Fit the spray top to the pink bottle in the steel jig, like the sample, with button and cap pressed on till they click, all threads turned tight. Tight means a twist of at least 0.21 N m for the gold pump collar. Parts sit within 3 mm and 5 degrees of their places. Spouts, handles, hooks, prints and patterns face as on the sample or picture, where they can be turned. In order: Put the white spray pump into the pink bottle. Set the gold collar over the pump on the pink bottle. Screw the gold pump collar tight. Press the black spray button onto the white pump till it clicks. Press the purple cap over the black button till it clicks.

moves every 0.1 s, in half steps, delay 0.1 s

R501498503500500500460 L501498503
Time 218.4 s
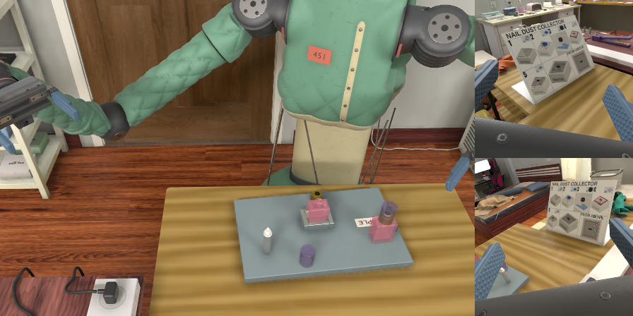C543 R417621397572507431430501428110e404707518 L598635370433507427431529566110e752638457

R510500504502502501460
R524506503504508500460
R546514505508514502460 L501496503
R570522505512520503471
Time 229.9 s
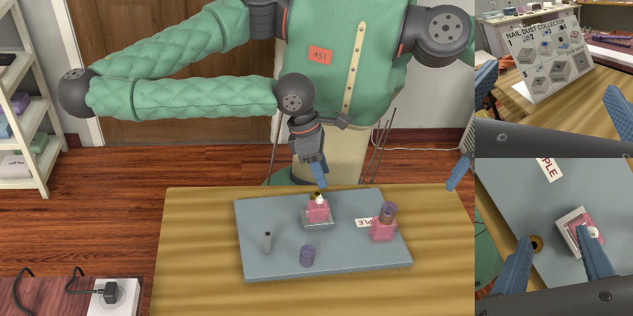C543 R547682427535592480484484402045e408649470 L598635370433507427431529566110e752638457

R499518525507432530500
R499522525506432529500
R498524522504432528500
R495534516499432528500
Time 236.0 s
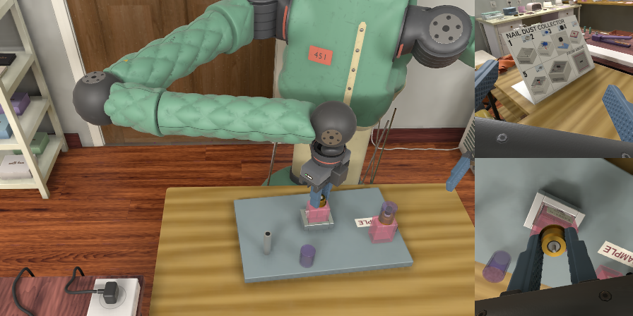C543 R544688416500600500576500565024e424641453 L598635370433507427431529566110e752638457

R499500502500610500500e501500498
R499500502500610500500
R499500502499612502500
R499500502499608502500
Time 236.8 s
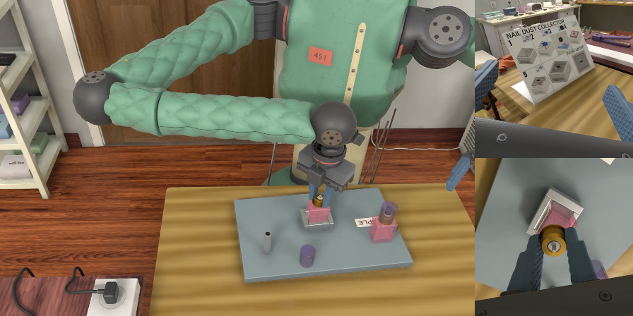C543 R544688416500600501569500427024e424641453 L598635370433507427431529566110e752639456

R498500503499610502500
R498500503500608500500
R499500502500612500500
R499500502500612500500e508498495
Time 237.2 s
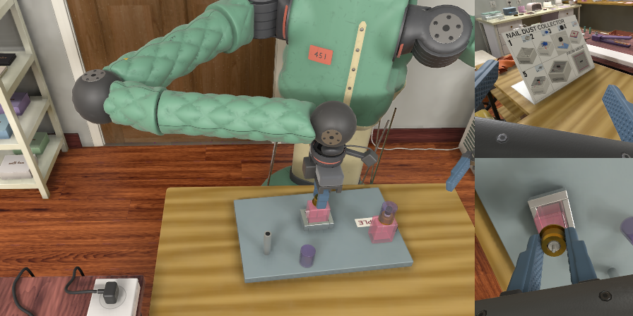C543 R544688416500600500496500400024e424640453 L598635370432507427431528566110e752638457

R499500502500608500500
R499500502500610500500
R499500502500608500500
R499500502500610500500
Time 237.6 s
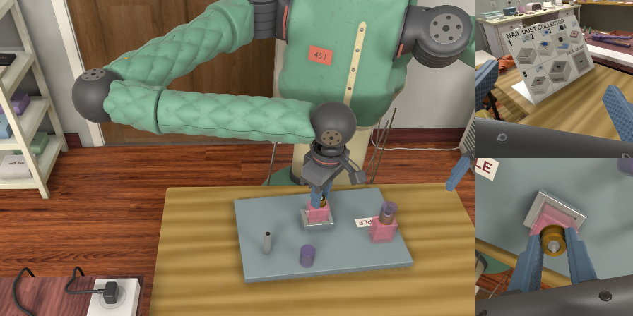C543 R544688416500600500426500432024e424639453 L598635370433507427431529566110e752638457

R499500502500612500500e501498498
R499500502500612500500
R499500502500608500500
R499500502500608500500
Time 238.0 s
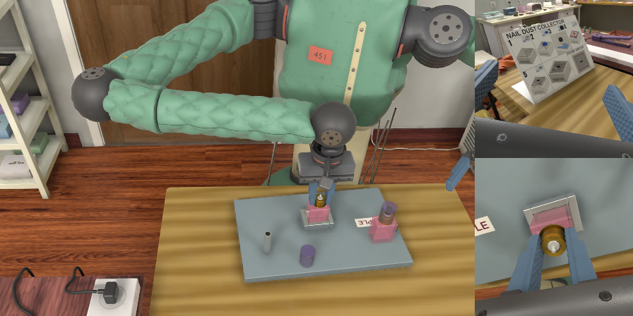C543 R544688416500600500400500506024e424638453 L598635370433507427431529566110e752638457

R499500502500610500500
R499500502500612500500e502498497
R499500502499612502500
R499500502500604500500
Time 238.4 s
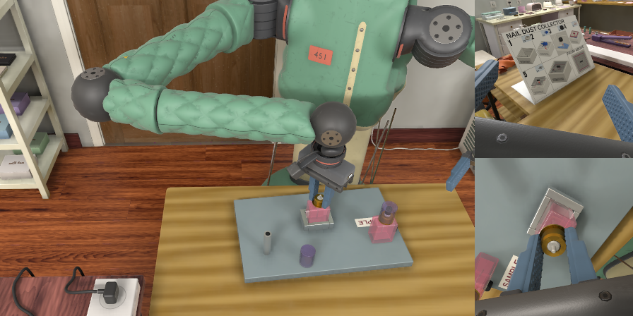C543 R544688416500600500434500576024e424638453 L598635370433507427431529566110e752638457

R499500502500590500500
R499500502500566500512
R499500502500540500500
R499500502500518500500
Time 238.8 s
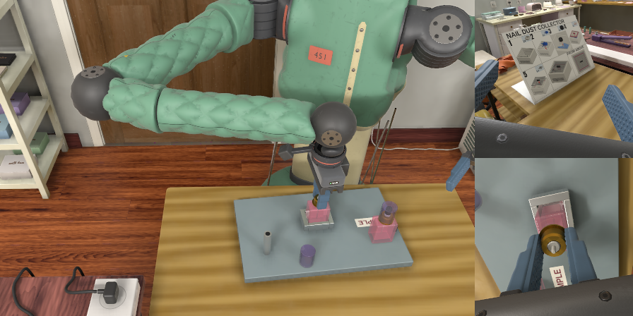C543 R544688416500600500492500600024e424638453 L598635370433507427431529566110e752638456

R501498503500506500500
R500496504
hold
hold
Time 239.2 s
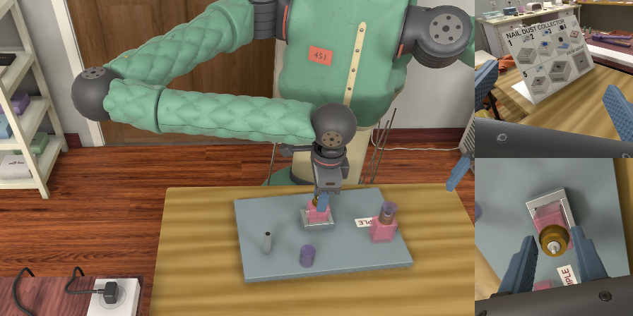C543 R544688416500600501501499600036e424638453 L598635370433507427431529566110e752638457

hold
hold
R499498502500472500500
R499498502500442500500
R499496502498414499500e504502498
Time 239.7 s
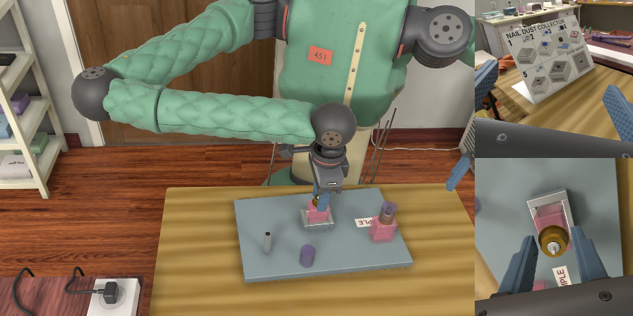C543 R544688416500600501488499599036e424638453 L598635370433507427431529566110e752638457

R499496502498396499500
R499496502500390500500
R499498502500388500500
R499498502500384500500
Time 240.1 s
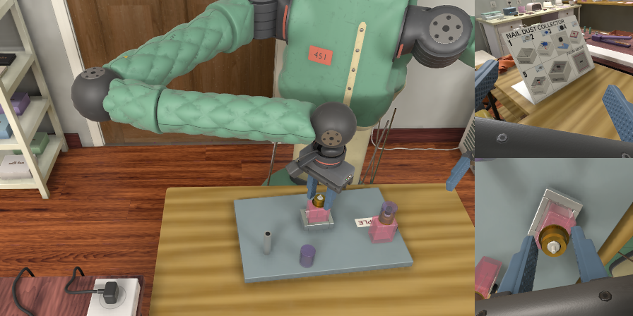C543 R544688416500600500424500565036e424638453 L598635370433507427431529566110e752638457

R498498503500386500500e501502498
R499496502500386500500
R499496502500384500500
R501498503500386500500
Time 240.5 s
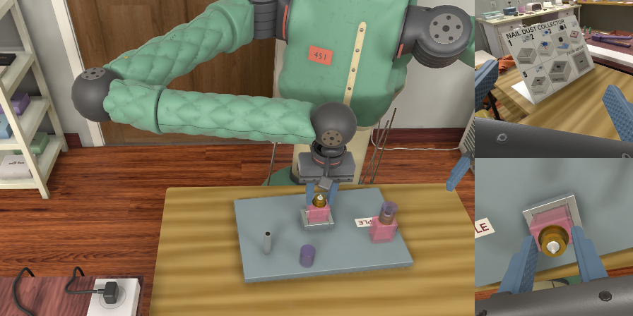C543 R544688416500600500401500487036e424638453 L598635370433507427431529566110e752638457

R499496502501386498500
R499496502501386498500e504504498
R499496502498386499500
R500496504498386499500
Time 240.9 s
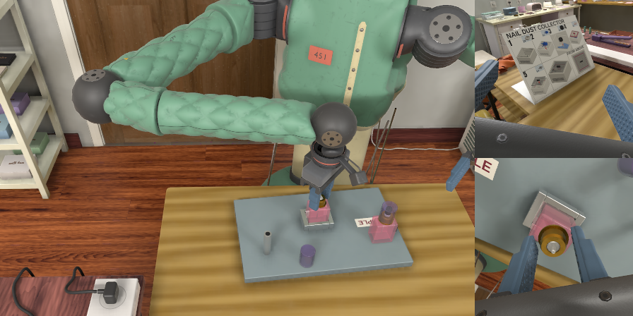C543 R544688416500600501441500419036e424639453 L598635370433507427431528566110e752638457

R498498503500384500500
R499498502500386500500
R499498502500386500500e501502498
R499498502500386500500
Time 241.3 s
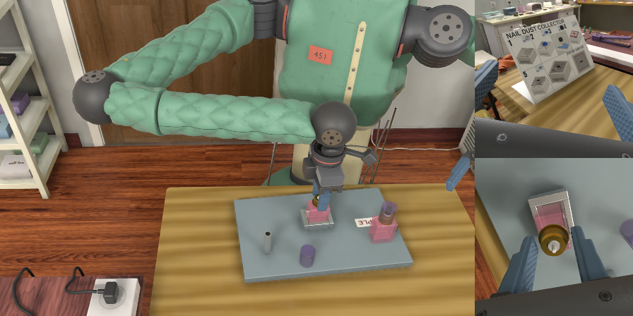C543 R544688416500600500521500402036e424640453 L598635370433507427431529566110e752638457

R499496502500388500500
R501498503501388498500
R499498502501388498500
R499498502500386500500
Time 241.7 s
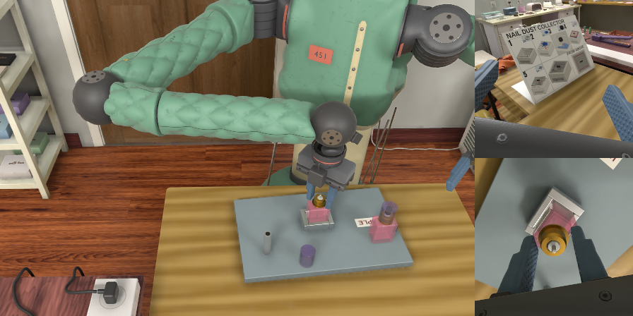C543 R544688416500600500586500449036e424640453 L598635370433507427431529566110e752638457

R499496502500386500500
R500498504500386500500e505498496
R498498503500388500500
R499496502500386500500
